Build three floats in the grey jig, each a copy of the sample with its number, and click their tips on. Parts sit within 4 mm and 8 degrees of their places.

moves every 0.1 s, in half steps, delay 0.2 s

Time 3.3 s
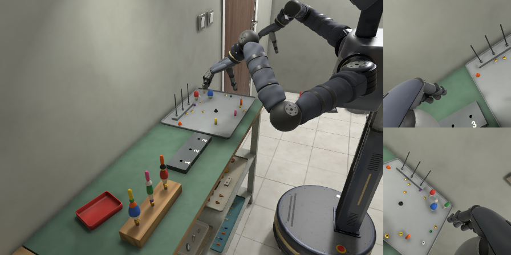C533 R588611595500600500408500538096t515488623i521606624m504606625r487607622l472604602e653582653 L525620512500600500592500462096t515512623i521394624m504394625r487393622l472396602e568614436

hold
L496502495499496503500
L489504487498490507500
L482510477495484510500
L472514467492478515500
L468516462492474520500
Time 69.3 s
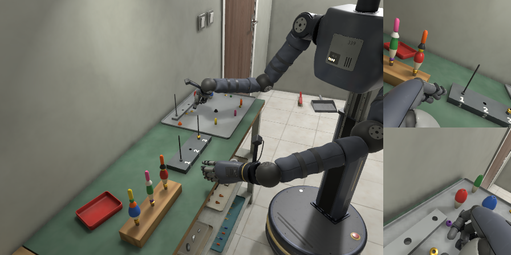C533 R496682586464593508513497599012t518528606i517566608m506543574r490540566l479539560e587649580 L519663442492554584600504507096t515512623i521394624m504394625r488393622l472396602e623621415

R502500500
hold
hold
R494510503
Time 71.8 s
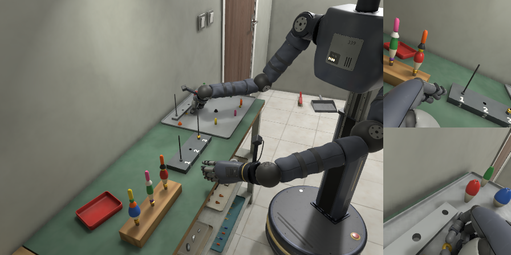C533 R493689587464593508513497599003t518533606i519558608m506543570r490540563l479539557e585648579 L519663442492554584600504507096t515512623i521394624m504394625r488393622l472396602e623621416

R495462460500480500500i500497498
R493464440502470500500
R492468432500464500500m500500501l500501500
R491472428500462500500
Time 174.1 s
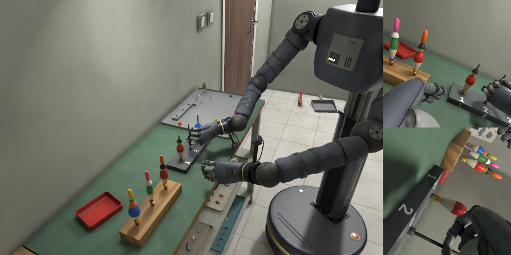C533 R489669494413522544454496411000t518537606i520551608m507545562r490543556l478541551e576644565 L519663442492554584600504507096t515512623i521394624m504394625r488393622l472396602e623621415

Rt501504498i500497498
Rt500501499i500499499
Rt500499500i500501500
Rt500498500i500502500
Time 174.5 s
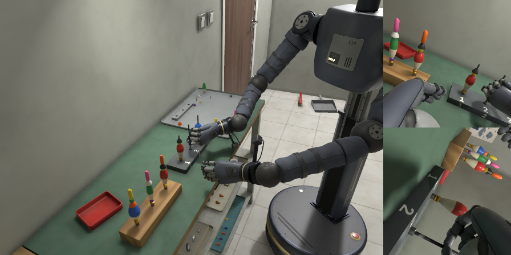C533 R489669494413522544454496411000t518537606i519552608m507545562r490543556l478541551e576644565 L519663442492554584600504507096t515512623i521394624m504394625r488393622l472396602e623621415

Rt500496500i500503500
Rt500494500i499508500m500499502r500499501l500499501
Rt500491500i499513500m500499506r500499502l501498503
Rt500495501i499510500m500498507r500498506l501499505
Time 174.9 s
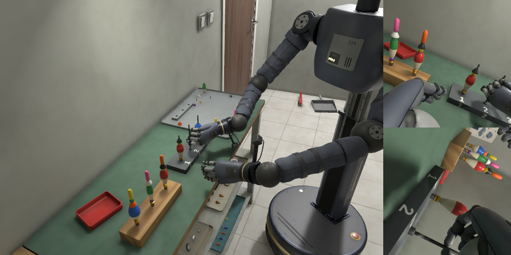C533 R489669494413522544454496411002t518533606i519556608m507545563r490543556l478541551e576644565 L519663442492554584600504507096t515512623i521394624m504394625r488393622l472396602e623621415

Rm500499507r500499504l500499504
Ri499501500m500500505
R504498499m500501504r500498503l500500502
R519494491r500498503
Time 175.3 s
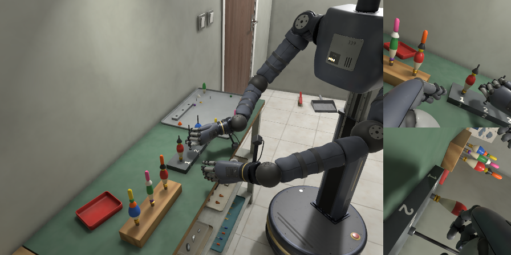C533 R489669494413522544454496411011t518528607i518566608m507543572r490541561l478539556e576644565 L519663442492554584600504507096t515512623i521394624m504394625r488393622l472396602e623621415

R536484485500502500500r500499503l501500502e506504499
R538458495497508496500
R528432511494516491500r500501501l500500502
R517416527492524487500r500501501l500500501
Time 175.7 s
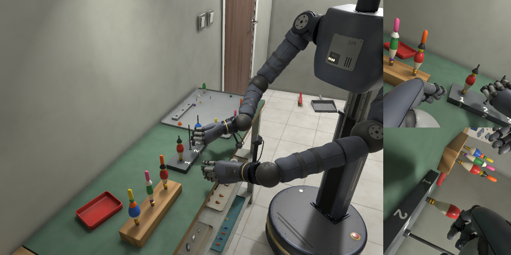C533 R495664493415523546452496413012t518528607i517566608m507544574r490539565l479539558e577644565 L519663442492554584600504507096t515512623i521394624m504394625r488393622l472396602e623621415

R507412541489530486500r500501501
R503428550485532486500
R503448552481532487500
R504470554482532489500e497498496
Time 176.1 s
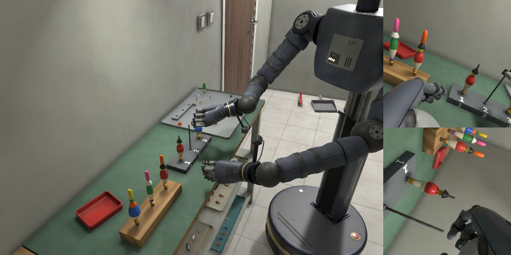C533 R498647501428536560434495425012t518528607i517566608m507544574r490540566l478539559e576644564 L519663442492554584600504507096t515512623i521394624m504394625r488393622l472396602e623621415

R504486556482534491500
R504498558481534493500
R504506556479532494500
R504512556479532494500
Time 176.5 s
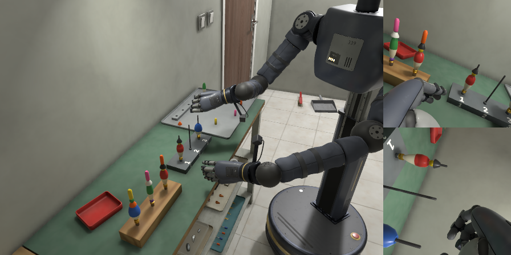C533 R499644514448551568418490444012t518528607i517566608m507544574r490540566l478539559e577644564 L519663442492554584600504507096t515512623i521394624m504394625r488393622l472396602e623621415

R504516556479532494500
R504516556481530495500
R504516556481530495500
R502516557479532494500
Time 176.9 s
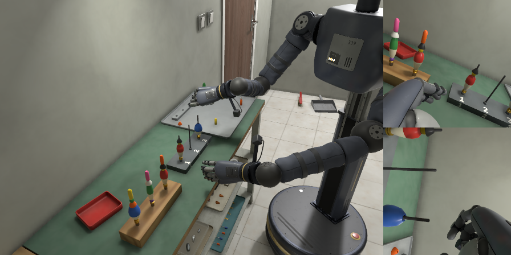C533 R501647527467564569406487467012t518528607i517566608m507544574r490540566l478539559e580646565 L519663442492554584600504507096t515512623i521394624m504394625r488393622l472396602e623621415

R502516557479532494500
R504516558481532493500
R505516560479532496500
R505516560479532498500e509504515
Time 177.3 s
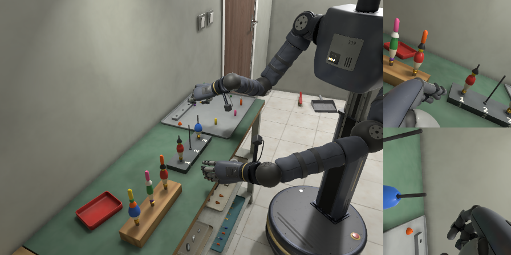C533 R502652540487577563401488493012t518528607i517566608m507544574r490540566l478539559e582648566 L519663442492554584600504507096t515512623i521394624m504394625r488393622l472396602e623621415

R505516560479532498500
R505516562480530502500
R507518562480530504500
R507518560481532507500
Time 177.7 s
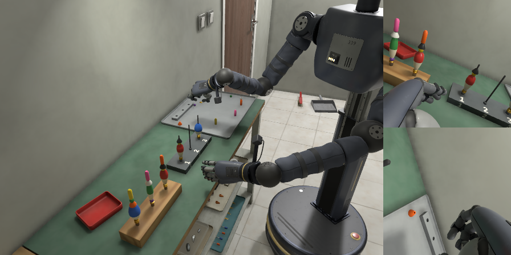C533 R504656553501586551402490519012t518528607i517566608m507544574r490540566l478539559e585649569 L519663442492554584600504507096t515512623i521394624m504394625r488393622l472396602e623621415

R506516558484532511500
R508516555484532513500
R508516553484532515500
R507514550487530517500
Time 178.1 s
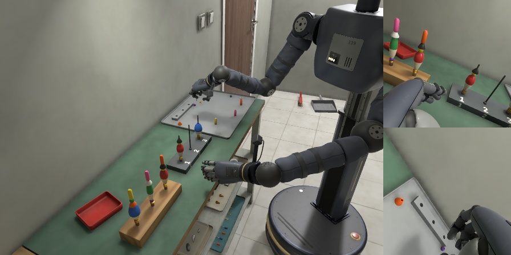C533 R506660565506593537411488544012t518528607i517566608m507544574r490540566l478539559e590651571 L519663442492554584600504507096t515512623i521394624m504394625r488393622l472396602e623621415

R509514547487530519500
R509514547487530519500
R509514547487530519500
R509514547487530519500
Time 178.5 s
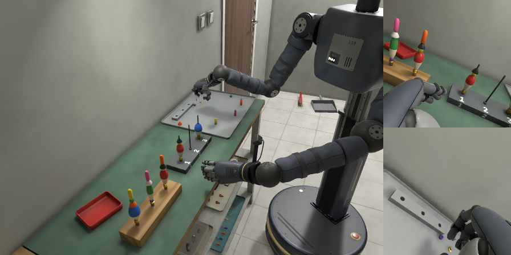C533 R507663576500597525426483565012t518528607i517566608m507544574r490540566l478539559e595654572 L519663442492554584600504507096t515512623i521394624m504394625r488393622l472396602e623621415

R508514545487530519500e519506505
R508514545487530519500
R509514547487530519500
R509516547487532519500
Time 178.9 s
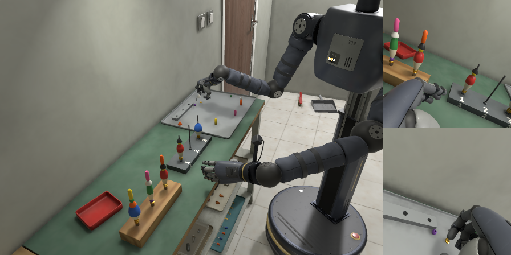C533 R509667586490598516446481582012t518528607i517566608m507544574r490540566l478539559e600655573 L519663442492554584600504507096t515512623i521394624m504394625r488393622l472396602e623621415

R508516545487532519500e512502510
R508516545487530519500e513500526
R509514549487530519500e513502514
R509514549487530517500e510504498
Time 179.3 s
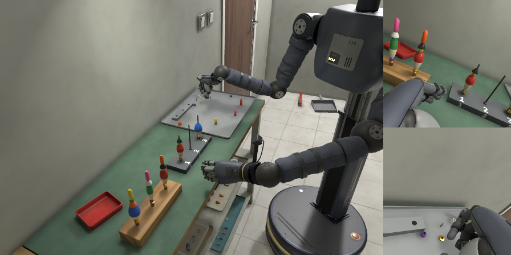C533 R510670596479597509470485594012t518528607i517566608m507544574r490540566l478539559e603656575 L519663442492554584600504507096t515512623i521394624m504394625r488393622l472396602e623621415

R510518547487530517500e509502496
R506526546487530519500e511500514
R500534545489528518500e508498521
R494540534492518512500
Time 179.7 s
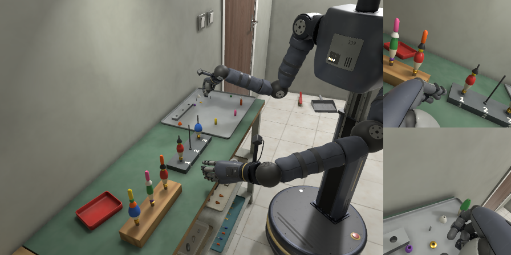C533 R511675607467594505494493600012t518528607i517566608m507544574r490540566l478539559e606656576 L519663442492554584600504507096t515512623i521394624m504394625r488393622l472396602e623621415

R489540518497510505500
R493524505498504502500
R498506500
hold
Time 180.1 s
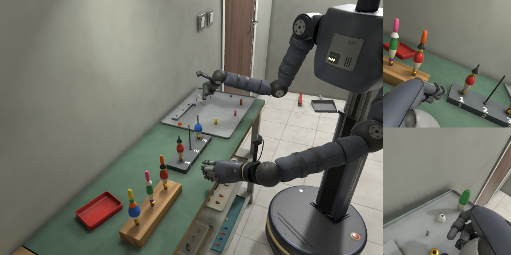C533 R509682612463593505504497600012t518528607i517566608m507544574r490540566l478539559e606656577 L519663442492554584600504507096t515512623i521394624m504394625r488393622l472396602e623621415

hold
R494510503
R486522502
R484528503
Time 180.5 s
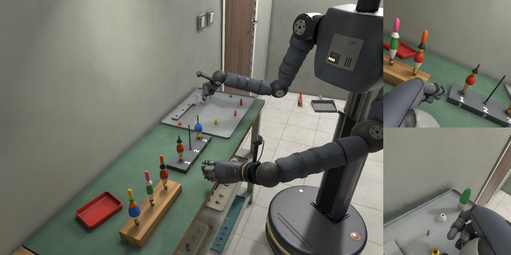C533 R509683612462593505504497600012t518528607i517566608m507544574r490540566l478539559e605656577 L519663442492554584600504507096t515512623i521394624m504394625r488393622l472396602e623621415

R486530502
R490526502
R496518501
R500508500
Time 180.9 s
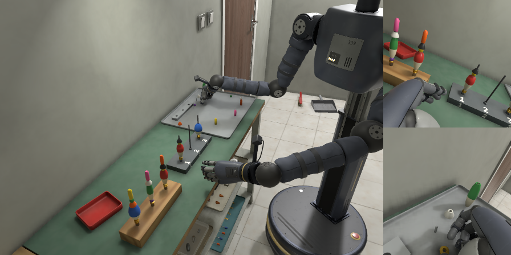C533 R506690612463593505504497600012t518528607i517566608m507544574r490540566l478539559e603656576 L519663442492554584600504507096t515512623i521394624m504394625r488393622l472396602e623621415

hold
hold
Rt499504500i500496500
Ri501495500
Rt500504500i501495500
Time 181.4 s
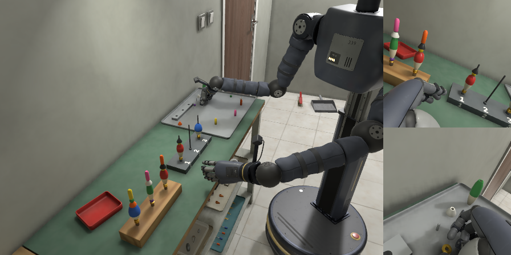C533 R506690612462593505504497600011t518529606i517566608m507544574r490540566l478539559e603656576 L519663442492554584600504507096t515512623i521394624m504394625r488393622l472396602e623621415

Rt500503500i501495500
Ri500495500
Rt499503500i500495500
Rt499499499i500499499
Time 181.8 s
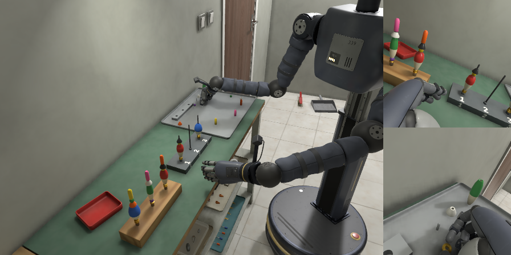C533 R506690612462593505504497600004t518532607i519559608m507544574r490540566l478539559e603656576 L519663442492554584600504507096t515512623i521394624m504394625r488393622l472396602e623621415

Rt500502498i501497498m500500499r500500499l500500499
Rt500503498i501496497m500500497r500500497l501500497
R500494500t500504499
R500484500m500500497r500500497l501501497
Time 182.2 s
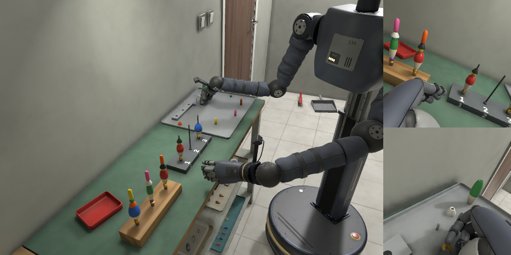C533 R506690612462593505504497600004t518532606i519558608m507544573r490540565l478539559e603656576 L519663442492554584600504507096t515512623i521394624m504394625r488393622l472396602e623621415

R498472500t499502499i500496499m500500497r500500497
R497464496500498500500i500497499m500500497l500501498
R496464478500486500500r499501498e502500510
R493466461500474500500e510500512
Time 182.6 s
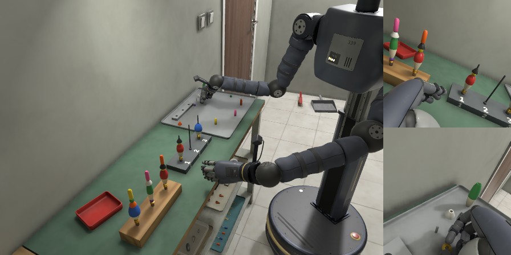C533 R506686612462593505504497600003t518533607i518558608m507544569r490540561l479540555e603656576 L519663442492554584600504507096t515512623i521394624m504394625r488393622l472396602e623621415

R489472451500468500500r500501500e514502510
R488478445500464500500e514502510
R488482443500462500500e512500512
R488482445500464500500e511498514
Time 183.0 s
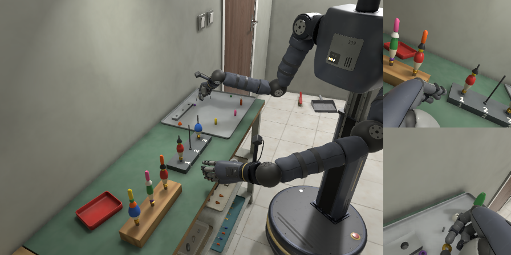C533 R504679603462593497484496599003t518533607i518558609m507544568r490541560l479541554e605656579 L519663442492554584600504507096t515512623i521394624m504394625r488393622l472396602e623621415

R488480447500464500500
R488480447500462500500
R488482447498462500500
R488482447498464500500
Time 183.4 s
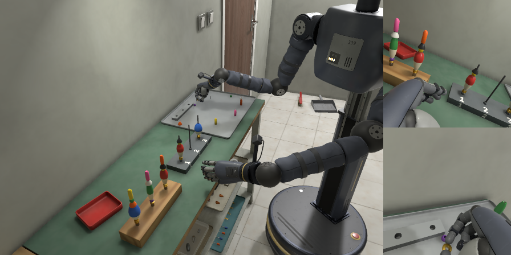C533 R501675590465593487457496590003t518533607i518558609m507544568r490541560l479541554e607655582 L519663442492554584600504507096t515512623i521394624m504394625r488393622l472396602e623621416

R488480447500464500500
R488480447500462500500
R488480447498462500500
R488482445498464500500
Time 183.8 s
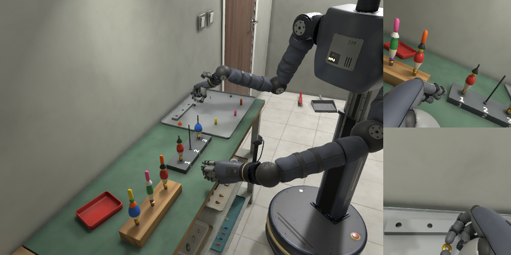C533 R499671578470593478433496574003t518533607i518558609m507544568r490541560l479541554e605654585 L519663442492554584600504507096t515512623i521394624m504394625r488393622l472396602e623621416

R488482445500464500500
R486480444500464500500
R486478444500464500500e471484519
R488480443500462500500
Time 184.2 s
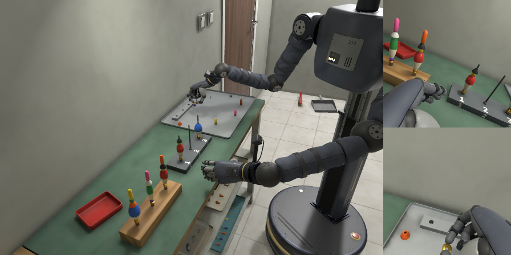C533 R496667565478593470415496552003t517533607i518558609m507544568r490541560l479541554e600652588 L519663442492554584600504507096t515512623i521394624m504394625r488393622l472396602e623621416

R488480443498462500500t501502499i501496498
R485480442498464500500t501502498
R485478442500464500500m500500499r500500499
R486478444500464500500t500503498i501495497m500500498r499501498l500500499
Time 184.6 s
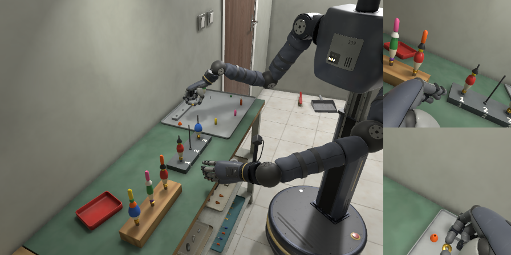C533 R494663552487593465404496526003t518533607i518558609m507544568r490541560l479541554e593648591 L519663442492554584600504507096t515512623i521394624m504394625r488393622l472396602e623621415

R488480443498464500500l500500498
R488482445498464500500m500501498r500501498
R486480446500462500500
R486480446500462500500
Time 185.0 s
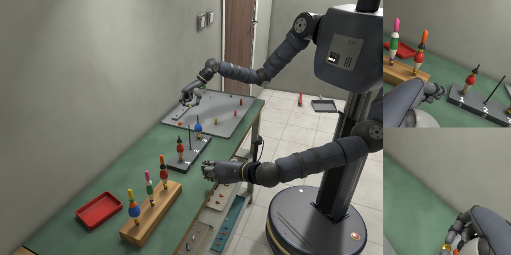C533 R491658539497593463400496498003t519533607i519558608m507544566r490542559l478541553e584643589 L519663442492554584600504507096t515512623i521394624m504394625r488393622l472396602e623621415

R488480445498464500500
R488480445498464500500t499502499i500496498
R488480443500464500500t499502498
R488482443500464500500t499503498i501495497
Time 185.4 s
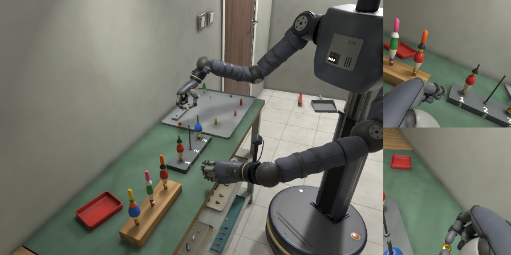C533 R488654527508593464405496470004t519533607i519558608m507545565r490542558l478541552e573638585 L519663442492554584600504507096t515512623i521394624m504394625r488393622l472396602e623621415

R486482444500464500500t500501499i501496498
R486480444500464500500t500502499m500499501r500500501l500500501
R487478441500464500500i501495497
R489482441500464500500
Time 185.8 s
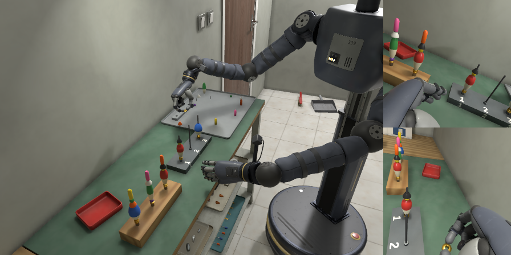C533 R486650514518593468417497444004t518533607i518558609m507545565r490542558l478541552e563630576 L519663442492554584600504507096t515512623i521394624m504394625r488393622l472396602e623621415

R497490440498468500500m500500499r500500499l500501499
R505498440498472500500t499503498
R516510452500482500500m500501499
R521518470500492500500
